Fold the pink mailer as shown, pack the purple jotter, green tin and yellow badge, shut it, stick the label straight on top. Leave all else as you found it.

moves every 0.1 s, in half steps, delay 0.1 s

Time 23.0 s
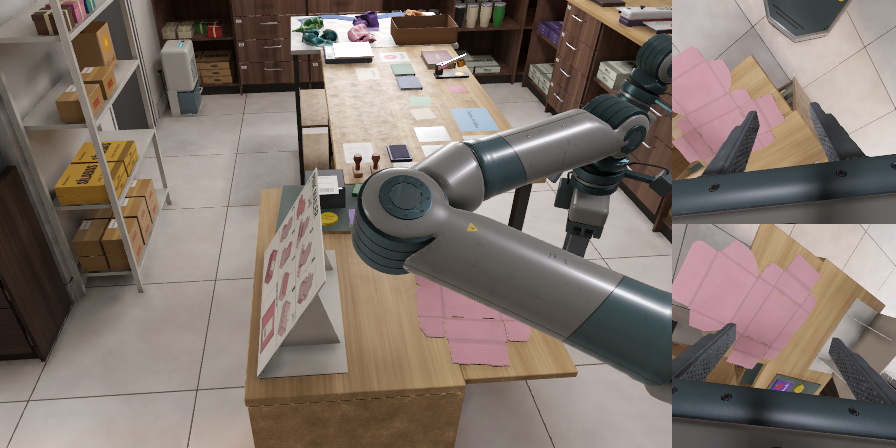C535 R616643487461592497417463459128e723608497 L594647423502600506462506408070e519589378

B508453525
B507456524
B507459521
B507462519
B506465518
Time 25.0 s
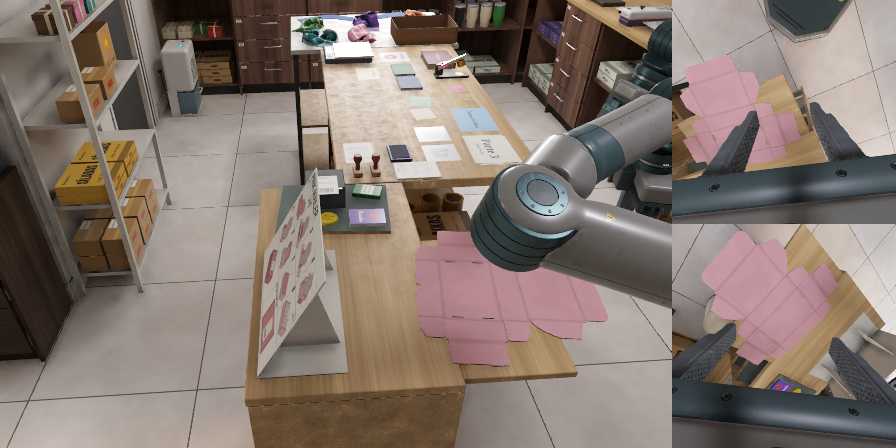C535 R631643503462592490425463446128e734608531 L619647436501600506478506403070e554589380

B502495505
B504490511
B506484517
B508478523
B511471529
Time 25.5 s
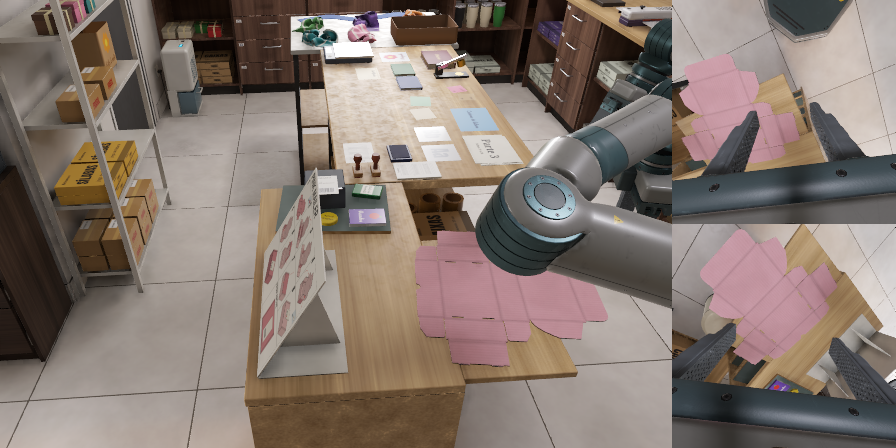C535 R629643503462592489426463444128e732608535 L620647437501600506481506402070e556589378

B514466536
B516461541
B518457546
B520452551
B522448556
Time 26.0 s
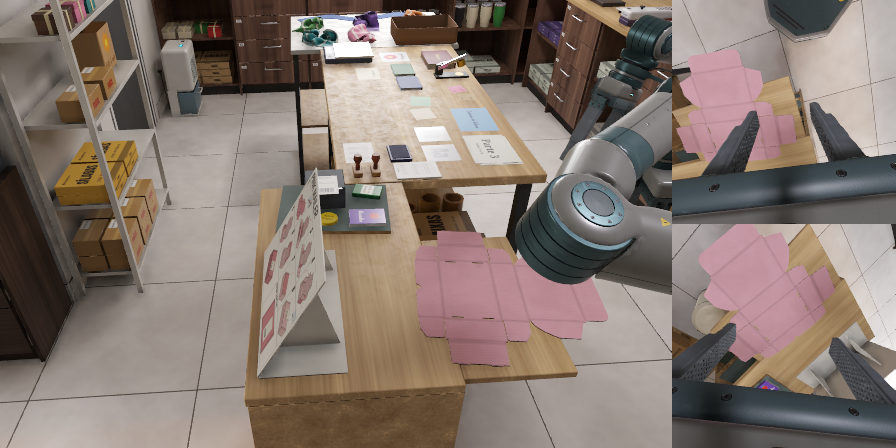C535 R624643508464592484434463435128e722608552 L623647440500600506494506400070e567589374

B523444560
B525440564
B527437567
B528435570
B529433572
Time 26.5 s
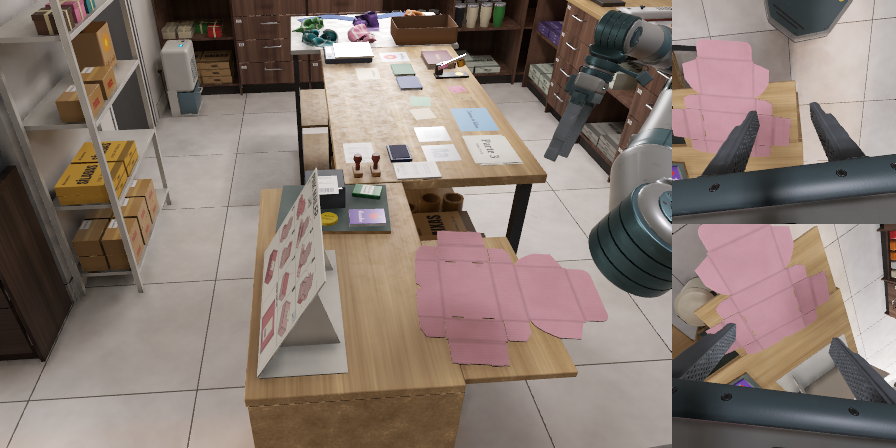C535 R614643512468592477450463422128e700608577 L628647446499600506516506401070e588589369

B530431574
B531430576
B531429577
B531429577
B531429576
